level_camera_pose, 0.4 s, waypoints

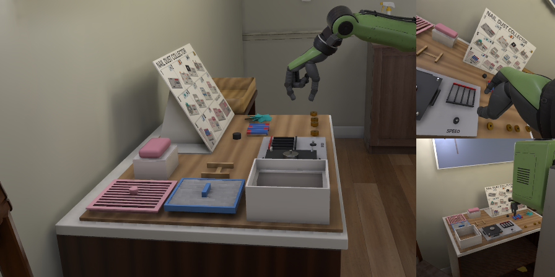R 242 301 1312, 2 100 -1, -87 2 49, 22, tips 15 21 124, 15 72 125, 6 43 74, -10 40 66. Base. Camera 1238, -2 30 95, 100 6 0
R561575578502600499413502549022t500500500i500500500m500500500r500500500 B500500500

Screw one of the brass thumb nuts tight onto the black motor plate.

R577599604500600501423500563021
